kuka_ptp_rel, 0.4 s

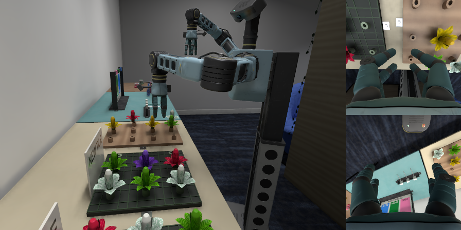R joints 141 47 -102 100 129 -110 -34, 382 -200 392, 0 0 -100, 0 100 0, 112, tips 19 -66 131, 19 66 131, -19 66 131, -19 -66 131. L joints 86 79 -81 120 -89 95 -23, 399 322 142, 0 1 -100, 42 -91 -1, 29, tips 19 23 131, 19 -22 131, -19 -22 131, -19 22 131. Torso joints 770. Base. Camera 115 1070 388, 27 -91 -30, -96 -29 2

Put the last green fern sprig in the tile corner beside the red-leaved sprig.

R: PTP_REL {A1 0.10, A2 -0.03, A3 0.03, A4 -0.10, A5 0.08, A6 -0.11, A7 -0.02}
L: PTP_REL {A1 0.94, A2 -14.01, A3 -1.16, A4 4.44, A5 0.08, A6 0.13, A7 18.43}
L: GRIP(28.8)
SET_torso({t1 -0.9})
